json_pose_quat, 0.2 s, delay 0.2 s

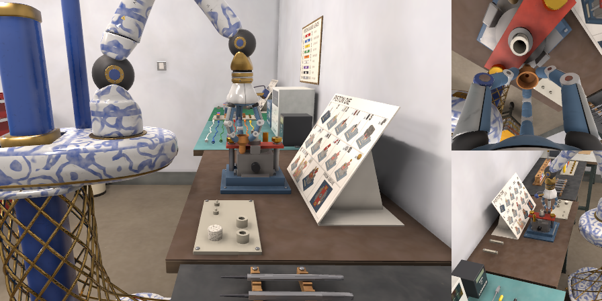R 406 -91 157, 0 -1 -100, -8 -100 1, 33, tips 0 -23 147, 22 13 146, -21 13 147. Base. Camera 156 -967 337, 22 95 -24, 97 -23 -1
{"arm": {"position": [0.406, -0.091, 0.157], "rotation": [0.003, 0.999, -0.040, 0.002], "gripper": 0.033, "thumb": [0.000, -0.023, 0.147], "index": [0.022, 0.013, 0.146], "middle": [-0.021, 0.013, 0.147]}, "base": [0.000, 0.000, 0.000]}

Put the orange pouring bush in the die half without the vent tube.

{"arm": {"position": [0.406, -0.091, 0.152], "rotation": [0.003, 0.999, -0.040, 0.003], "gripper": 0.018, "thumb": [0.000, -0.017, 0.145], "index": [0.014, 0.009, 0.143], "middle": [-0.012, 0.008, 0.144]}, "base": [0.000, 0.000, -0.001]}
